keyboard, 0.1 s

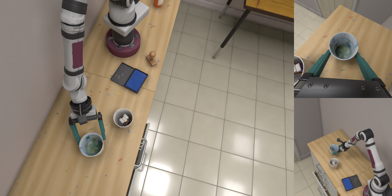R -145 733 124, 13 80 -59, -98 1 -21, 80. Camera 796, 8 92 38, 100 -9 0

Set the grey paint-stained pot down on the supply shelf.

> a2 r10 w5 i1
